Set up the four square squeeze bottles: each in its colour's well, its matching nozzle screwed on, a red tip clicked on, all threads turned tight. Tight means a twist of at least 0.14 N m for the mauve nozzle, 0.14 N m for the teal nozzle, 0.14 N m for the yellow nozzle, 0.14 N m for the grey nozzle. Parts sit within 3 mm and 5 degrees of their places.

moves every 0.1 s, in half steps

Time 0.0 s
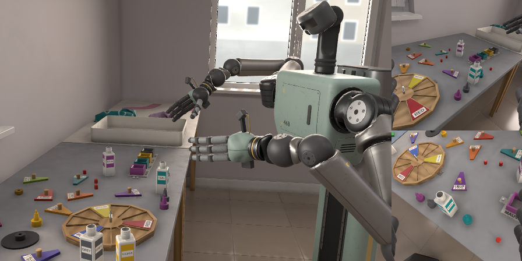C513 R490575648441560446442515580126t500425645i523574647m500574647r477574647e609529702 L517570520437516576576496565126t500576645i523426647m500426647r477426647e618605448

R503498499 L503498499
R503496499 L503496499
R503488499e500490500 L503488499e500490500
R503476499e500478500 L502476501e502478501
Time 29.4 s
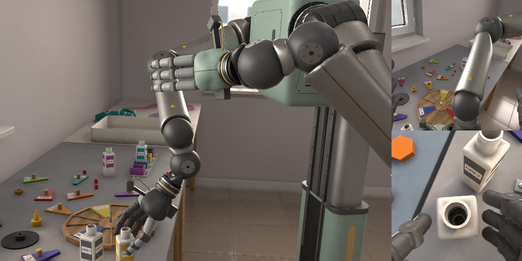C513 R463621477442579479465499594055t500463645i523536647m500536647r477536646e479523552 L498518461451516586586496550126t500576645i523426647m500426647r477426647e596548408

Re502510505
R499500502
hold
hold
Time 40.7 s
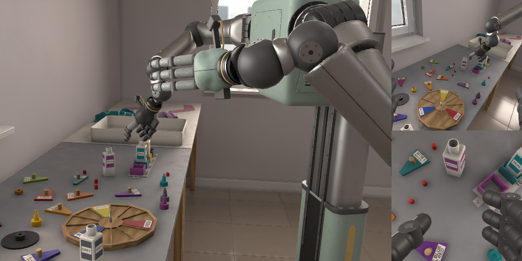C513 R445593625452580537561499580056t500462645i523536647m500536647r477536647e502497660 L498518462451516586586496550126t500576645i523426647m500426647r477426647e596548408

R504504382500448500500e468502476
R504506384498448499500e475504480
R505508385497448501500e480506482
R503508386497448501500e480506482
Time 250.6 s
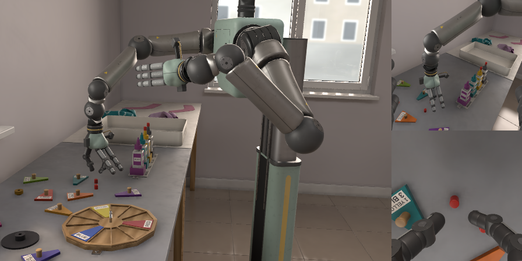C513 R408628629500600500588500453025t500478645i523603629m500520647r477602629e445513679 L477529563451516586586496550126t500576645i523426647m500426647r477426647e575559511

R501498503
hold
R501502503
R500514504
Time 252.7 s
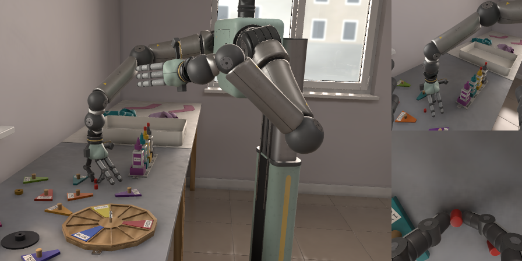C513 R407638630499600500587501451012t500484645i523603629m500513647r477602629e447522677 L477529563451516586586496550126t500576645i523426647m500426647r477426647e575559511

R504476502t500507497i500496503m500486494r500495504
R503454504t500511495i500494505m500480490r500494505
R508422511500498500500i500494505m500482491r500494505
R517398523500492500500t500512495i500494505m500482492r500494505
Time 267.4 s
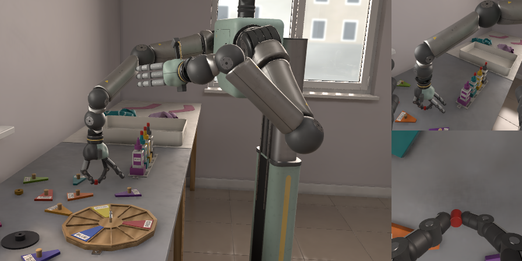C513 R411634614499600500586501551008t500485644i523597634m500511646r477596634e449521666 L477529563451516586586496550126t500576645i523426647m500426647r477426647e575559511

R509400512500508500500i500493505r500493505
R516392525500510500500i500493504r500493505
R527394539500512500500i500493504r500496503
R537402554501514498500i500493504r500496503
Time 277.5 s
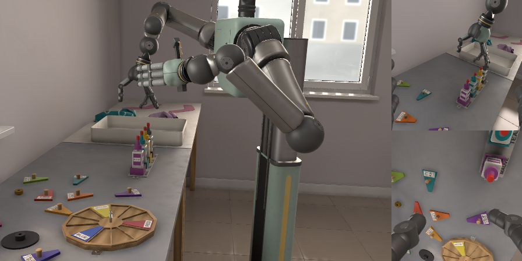C513 R437564658470595490594531517072t500455645i523602629m500544647r477602629e462475735 L477529563451516586586496550126t500576645i523426647m500426647r477426647e575559511

hold
hold
hold
hold
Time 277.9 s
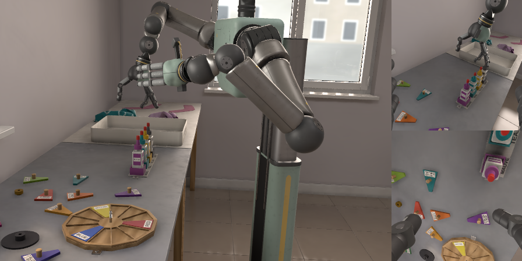C513 R437564658470595491594531517079t500451645i523602629m500547647r477602629e462474735 L477529563451516586586496550126t500576645i523426647m500426647r477426647e575559511

hold
hold
hold
R501498503
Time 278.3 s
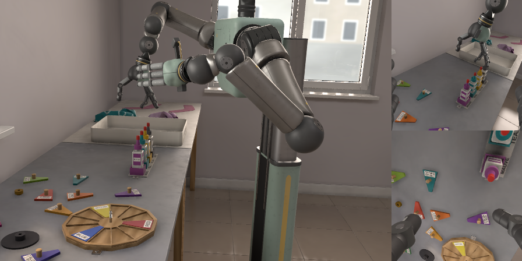C513 R437564658471595491594531517079t500451645i523602629m500547647r477602629e462474735 L477529563451516586586496550126t500576645i523426647m500426647r477426647e575559511

hold
hold
hold
hold
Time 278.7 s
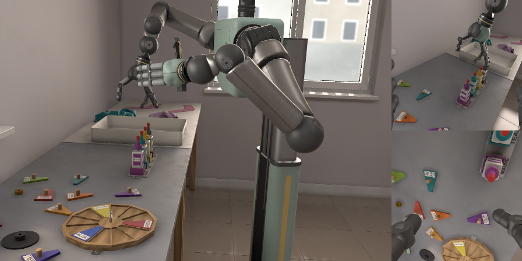C513 R437564658471595491594531517079t500451645i523602629m500547647r477602629e462474735 L477529563451516586586496550126t500576645i523426647m500426647r477426647e575559511

done
